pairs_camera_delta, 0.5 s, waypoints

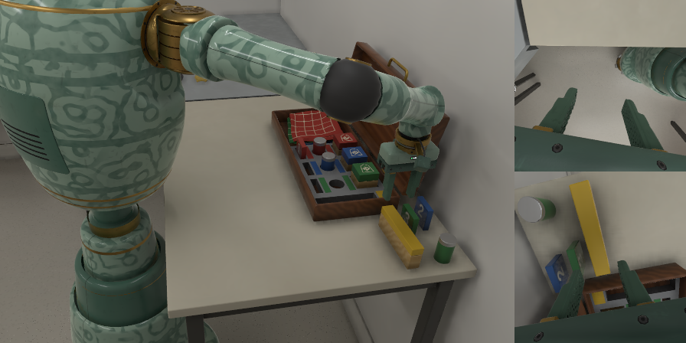R 310 46 1034, -2 82 57, -98 10 -18, 46. L -356 -300 1387, -1 82 57, -4 57 -82, 60. Base. Camera 1537, 1 -83 -56

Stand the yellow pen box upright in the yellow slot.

R: position x=+12 y=+26 z=-21 rotation rx=-0.4 ry=+0.0 rz=-0.5 grip=-1 | L: position x=+0 y=+0 z=+0 | base forward=+0 left=+0 turn_left=+0.0
